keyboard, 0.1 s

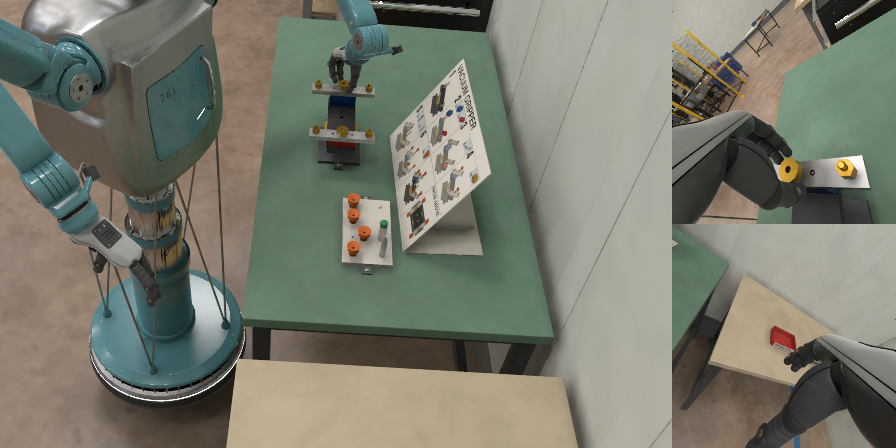R -275 1045 833, 0 100 0, 88 0 -47, 96, tips 15 -12 123, 21 106 124, 4 106 125. L 118 1197 1646, 0 100 0, 54 0 -84, 36, tips 15 -21 124, 21 -72 125, 4 -73 126. Base. Camera 2198, 6 72 69, 100 -8 0

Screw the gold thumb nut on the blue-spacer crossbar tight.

L> w1 q13
